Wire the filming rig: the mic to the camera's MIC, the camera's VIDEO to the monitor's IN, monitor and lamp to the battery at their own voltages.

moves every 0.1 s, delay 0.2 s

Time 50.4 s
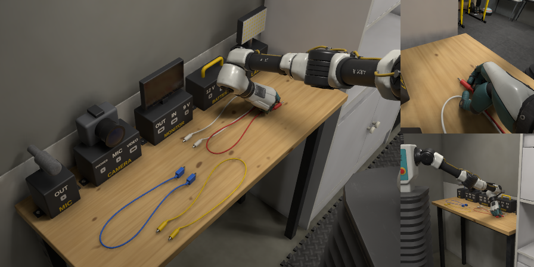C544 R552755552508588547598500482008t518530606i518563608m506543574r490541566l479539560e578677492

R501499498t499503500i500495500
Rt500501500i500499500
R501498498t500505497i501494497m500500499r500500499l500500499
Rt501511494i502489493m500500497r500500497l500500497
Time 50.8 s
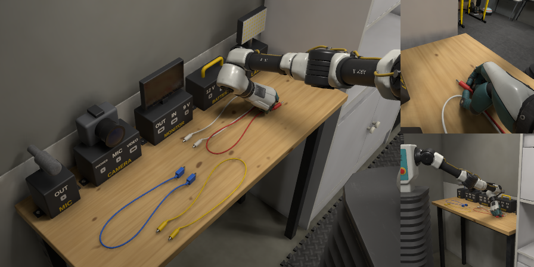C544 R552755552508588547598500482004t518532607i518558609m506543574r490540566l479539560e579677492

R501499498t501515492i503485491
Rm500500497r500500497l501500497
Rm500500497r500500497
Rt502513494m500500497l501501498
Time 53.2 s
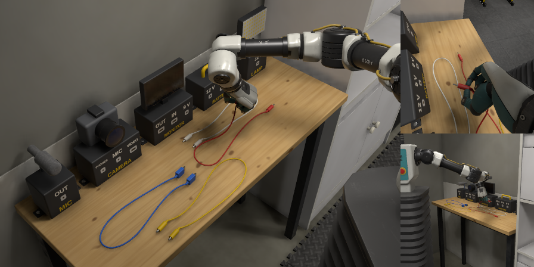C544 R525733521472591532596526509001t516535606i519556609m506545563r490543556l478542551e589666501

R466501462495489510500
R466501462495489510500
R467501463495489510500
R467501463495489510500
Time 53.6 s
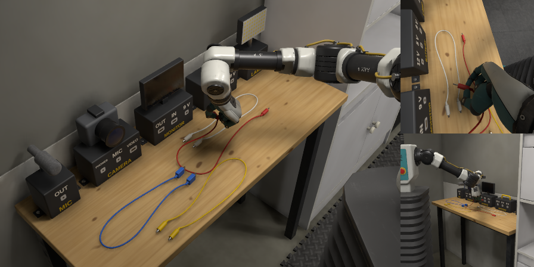C544 R509734505455587520589541522001t517534606i519556609m506545563r490543556l478542551e585675495

R466501462495490510500
R466501462495490510500
R466501462495489510500
R467501463495489509500
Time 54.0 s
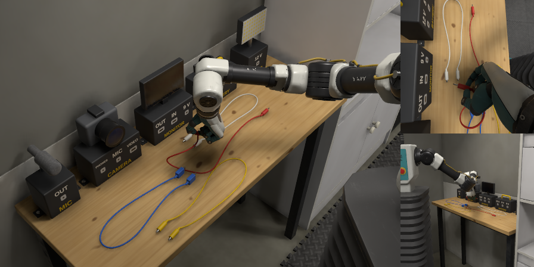C544 R494735488441581505578555531001t517534606i519556609m506545563r490543556l478542551e579683488

R466501463495489510500
R466501463495489510500
R467502463495489510500t501509496i502490494
R466502463494489510500t501511495i503489493
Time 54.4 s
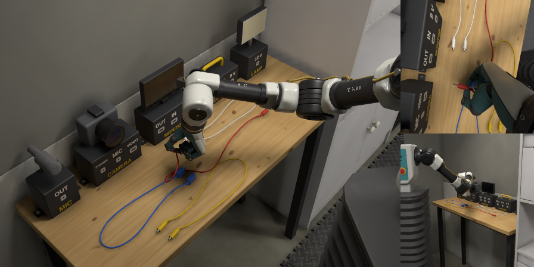C544 R478735472431571489563567538001t517534606i519556609m506545563r490543556l478542551e573691478

R465503466495490510500t501512494i503487492
R465510481496492508500t502514492
R467519498498495505500t504515491
R474520509499498502500t505516491i503485490
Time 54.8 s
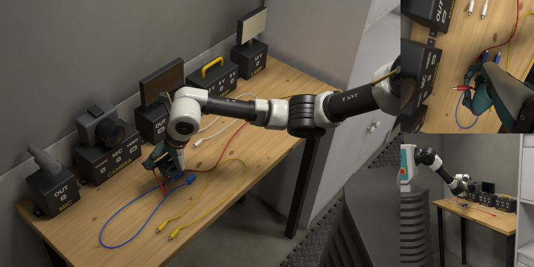C544 R463737457425560472547578541000t514535606i522554608m506545563r490543556l478542551e566695467

R484515512
R493507509
hold
Rt504515492i503487491
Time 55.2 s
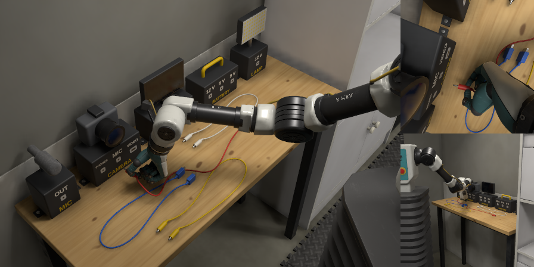C544 R452745460424557469543580541000t514535606i519555608m506545563r490543556l478542551e557693461

Rt503510495i502491494
Rt503507497i501493496
Rt503508496
hold
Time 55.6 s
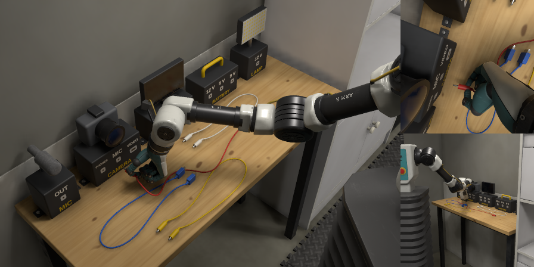C544 R452745460424557469543580541000t515535606i519555608m506545563r490543556l478542551e557692461

R501496499
hold
hold
hold
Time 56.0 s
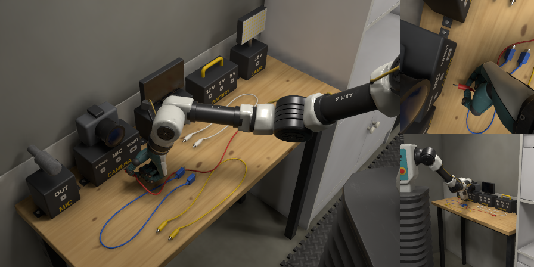C544 R452745460424557469543580541001t515535606i519556608m506545563r490543556l478542551e557692461

R498498505499503500500
R495497511499505499500
R494496513499506499500
R494496511499506499500
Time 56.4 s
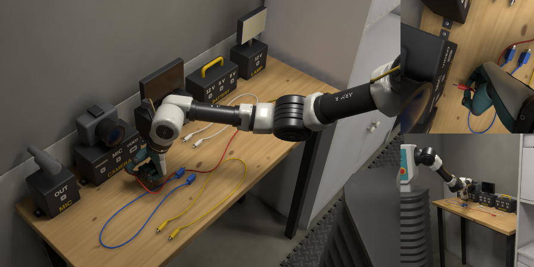C544 R451745462423557471545580539001t515535606i519556608m506545563r490543556l478542551e556692461

R496497507
R497497503
R498497502
R498498502
